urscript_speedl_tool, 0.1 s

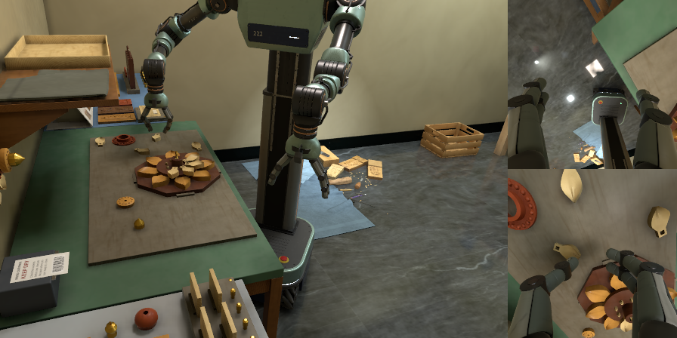R -345 606 1456, -1 100 0, 100 1 4, 40, tips 0 -29 145, 12 28 147, -12 28 147. L 148 529 919, 0 100 0, -94 0 33, 126, tips 0 75 145, 12 -74 147, -12 -74 147. Base. Camera 720, 2 47 88, 100 -5 0

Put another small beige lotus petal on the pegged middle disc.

speedl(in_tool([0.000, 0.000, 0.000, 0.00, 0.00, 0.00]), a=5) # right
rq_move(174) # right
set_thumb([0.000, 0.000, 0.000]) # right
set_index([0.000, 0.000, 0.000]) # right
set_middle([0.000, 0.000, 0.000]) # right
speedl(in_tool([0.000, 0.000, 0.000, 0.00, 0.00, 0.00]), a=5) # left
rq_move(0) # left
set_thumb([0.000, 0.000, 0.000]) # left
set_index([0.000, 0.000, 0.000]) # left
set_middle([0.000, 0.000, 0.000]) # left
set_base([-0.215, -0.099, -0.01])
